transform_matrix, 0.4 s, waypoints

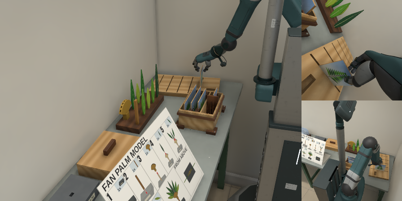R 256 491 124, 41 14 -90, -9 99 11, 20, tips 15 29 124, 21 64 125, 4 65 126. Base. Camera -1289 227 833, 81 30 -50, 32 -95 -5
matrix: -0.908 -0.090 0.409 0.256 -0.034 0.989 0.141 0.491 -0.418 0.114 -0.901 0.124; gripper: 0.020; thumb: 0.015 0.029 0.124; index: 0.021 0.064 0.125; middle: 0.004 0.065 0.126
base: 0.000 0.000 0.000

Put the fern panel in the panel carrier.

matrix: -0.907 -0.089 0.411 0.256 -0.032 0.989 0.142 0.490 -0.419 0.115 -0.901 0.117; gripper: 0.015; thumb: 0.015 0.035 0.124; index: 0.021 0.060 0.125; middle: 0.004 0.059 0.126
